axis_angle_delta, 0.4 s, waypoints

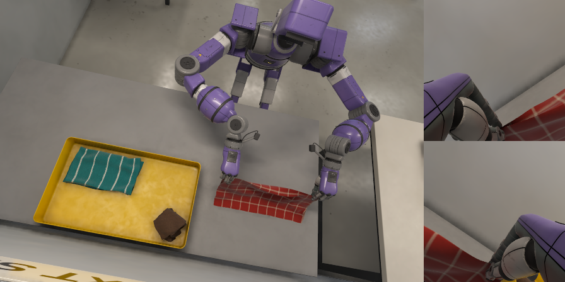R 700 -109 942, 38 2 -93, 93 3 38, 0, tips 14 42 126, 16 55 126, 6 45 63, -10 43 56. L 690 236 942, 38 1 -93, -92 -3 -38, 0, tips 15 -38 125, 17 -52 126, 7 -45 63, -10 -43 55. Base. Camera 939 -240 1882, -38 4 -93, -20 97 12

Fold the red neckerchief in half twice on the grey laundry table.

right position: -9.4 -0.3 -6.7; rotation: -0.06 1.00 0.00 12.0; thumb: 0.4 3.0 -1.3; index: 0.6 -2.9 -1.4; middle: 0.0 -0.1 0.0; ring: 0.0 0.0 0.0
left position: -9.3 -0.3 -6.7; rotation: -0.05 1.00 -0.02 12.2; thumb: 0.3 -2.7 -1.1; index: 0.5 2.7 -1.3; middle: 0.0 0.0 0.1; ring: 0.0 0.0 0.0
base: 0.0 0.0 0.0
